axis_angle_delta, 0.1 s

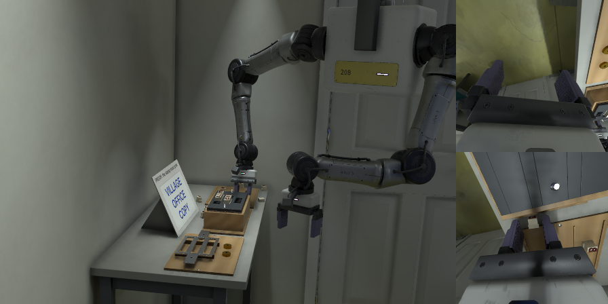R 56 -481 51, 23 12 -97, 44 -90 0, 36. L 449 -1 139, 0 0 -100, 0 -100 0, 94. Base. Camera 1644 666 612, -78 -60 -19, -62 79 3

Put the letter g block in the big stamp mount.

right position: -0.1 -0.1 -0.3; rotation: -0.70 0.63 -0.32 0.2
left position: 0.0 0.0 0.0
base: 0.0 0.0 0.0
